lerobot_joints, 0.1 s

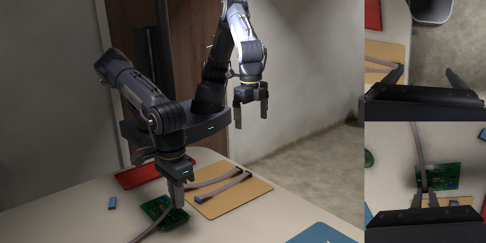R joints 27 51 23 55 -38 75 -90, 597 -407 853, 0 0 -100, -100 6 0, 16. L joints -37 46 -9 76 -12 69 35, 493 -24 932, 0 0 -100, 0 100 0, 110. Torso joints 446. Camera 1184 -763 1325, -78 52 -36, 58 81 -9
{"right_j1.pos": 27.4, "right_j2.pos": 50.7, "right_j3.pos": 23.0, "right_j4.pos": 54.7, "right_j5.pos": -38.4, "right_j6.pos": 75.3, "right_j7.pos": -90.3, "right_grip.pos": 15, "left_j1.pos": -37.1, "left_j2.pos": 45.8, "left_j3.pos": -9.0, "left_j4.pos": 76.2, "left_j5.pos": -11.6, "left_j6.pos": 69.1, "left_j7.pos": 35.4, "left_grip.pos": 100, "t1.pos": 445.5}

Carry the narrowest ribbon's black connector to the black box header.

{"right_j1.pos": 27.6, "right_j2.pos": 51.0, "right_j3.pos": 22.9, "right_j4.pos": 54.9, "right_j5.pos": -38.4, "right_j6.pos": 74.9, "right_j7.pos": -90.2, "right_grip.pos": 0, "left_j1.pos": -37.1, "left_j2.pos": 45.8, "left_j3.pos": -9.0, "left_j4.pos": 76.2, "left_j5.pos": -11.6, "left_j6.pos": 69.1, "left_j7.pos": 35.4, "left_grip.pos": 100, "t1.pos": 445.5}
